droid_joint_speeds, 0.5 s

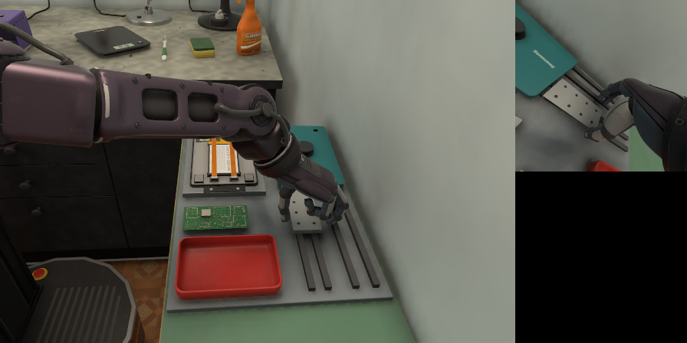R joints 95 42 -114 74 68 -43 50, 652 -250 920, 2 -4 -100, 100 -6 3, 53, tips 13 6 105, 20 72 105, 5 72 105, -8 34 56, -18 32 50. Torso joints 653. Base. Camera 520 -646 1317, 10 78 -61, 99 -9 5

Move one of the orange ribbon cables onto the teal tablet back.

[0.11, 0.01, -0.05, 0.03, 0.09, -0.04, -0.04, 0.34, 0.000, 0.000, 0.000, 0.000, 0.000, 0.000, 0.000, 0.000, 0.000, 0.000, 0.000, 0.000, 0.000, 0.000, 0.000, -0.002, 0.000, 0.000, 0.000]
